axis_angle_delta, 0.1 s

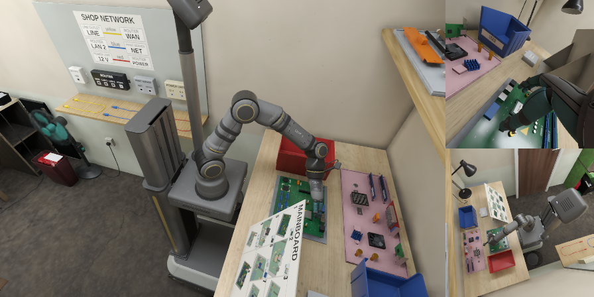R 487 12 73, 22 1 -98, 2 -100 0, 74, tips 13 -4 105, 20 83 106, 5 83 105. Base. Camera 313 -545 839, -25 68 -69, 95 32 -3

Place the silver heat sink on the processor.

position: 4.9 3.2 0.6; rotation: 0.08 -0.99 0.14 7.1; gripper: 7.0; thumb: 0.0 0.2 0.0; index: 0.0 0.0 0.0; middle: 0.0 0.0 0.0
